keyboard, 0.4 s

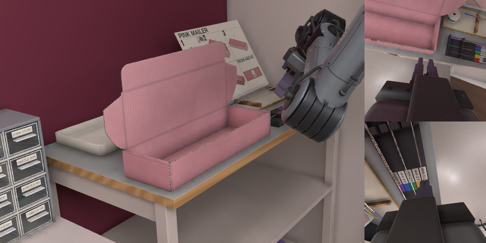R 389 422 1480, -2 100 -3, 75 -1 -67, 1. L 253 316 1206, -44 83 36, 63 0 78, 14. Base. Camera 464, -2 31 95, 100 5 0

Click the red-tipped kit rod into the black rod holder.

R> f5 z2
